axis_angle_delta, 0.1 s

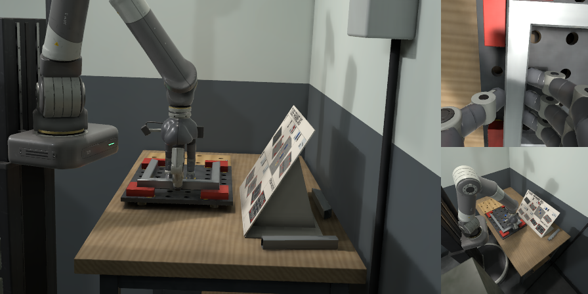R 403 40 58, 0 1 -100, -31 95 1, 19, tips 0 -22 175, 30 21 178, 0 20 178, -30 20 178. Base. Camera 1007 -1409 483, -31 93 -21, 95 33 4

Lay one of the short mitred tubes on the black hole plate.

position: -0.1 0.0 -0.9; rotation: 0.35 0.17 -0.92 0.1; gripper: 0.4; thumb: 0.0 1.9 -0.8; index: 0.0 -1.1 -0.4; middle: 0.0 -1.2 -0.4; ring: 0.0 -1.3 -0.4
base: 0.0 0.0 0.0
